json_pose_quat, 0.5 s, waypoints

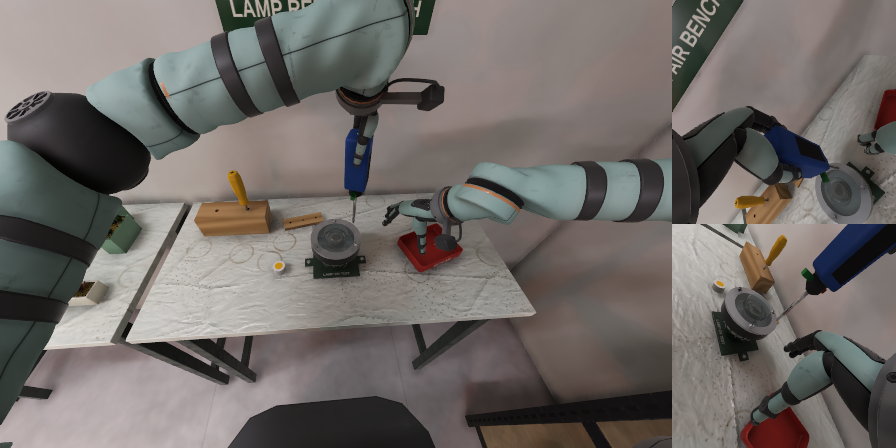R 450 -180 153, 0 0 -100, 84 55 0, 81, tips 13 -10 103, 18 89 104, 3 90 105. L 514 -83 315, -2 2 -100, -99 14 2, 36, tips 7 -13 104, 19 -60 105, 3 -63 105. Base. Head -4 40. Camera 149 -9 535, 67 -6 -74, -8 -100 1
{"right": {"position": [0.450, -0.180, 0.153], "rotation": [0.000, 0.477, 0.879, 0.001], "gripper": 0.081, "thumb": [0.013, -0.010, 0.103], "index": [0.018, 0.089, 0.104], "middle": [0.003, 0.090, 0.105]}, "left": {"position": [0.514, -0.083, 0.315], "rotation": [0.001, 0.655, -0.755, -0.016], "gripper": 0.036, "thumb": [0.007, -0.013, 0.104], "index": [0.019, -0.060, 0.105], "middle": [0.003, -0.063, 0.105]}, "base": [0.000, 0.000, 0.000], "head": [-0.077, 0.700]}

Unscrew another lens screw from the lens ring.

{"right": {"position": [0.450, -0.180, 0.152]}, "left": {"position": [0.546, -0.045, 0.299], "rotation": [0.000, 0.656, -0.755, -0.013], "gripper": 0.021, "thumb": [0.011, -0.046, 0.094], "index": [0.017, -0.039, 0.098], "middle": [0.004, -0.052, 0.102]}, "head": [-0.075, 0.699]}
